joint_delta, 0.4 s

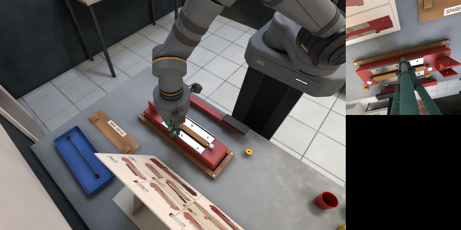R joints -42 82 46 105 -9 34 -78, 463 -128 74, -1 1 -100, 49 -87 -1, 9. Torso joints 784. Base. Camera 724 129 665, -42 -42 -80, -68 74 -3

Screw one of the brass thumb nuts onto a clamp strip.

R500499492502498506499508 B500500500
